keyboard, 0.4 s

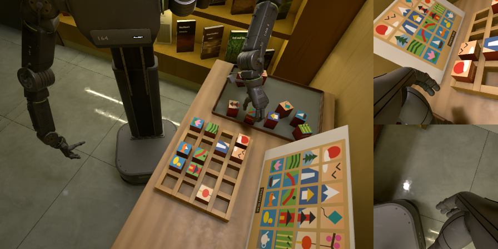R -521 1059 578, 63 61 48, -39 78 -48, 81, tips 13 -10 103, 18 89 104, 3 90 105, -11 90 102, -24 88 86. L 274 647 525, -1 100 0, -48 0 88, 51, tips 13 -7 105, 20 -71 106, 6 -71 106, -8 -34 55, -19 -34 49. Base. Camera 1608, 4 81 59, 100 -4 0

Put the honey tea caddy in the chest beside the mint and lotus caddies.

L> d83 f10 w22 q29 little 1 1 1
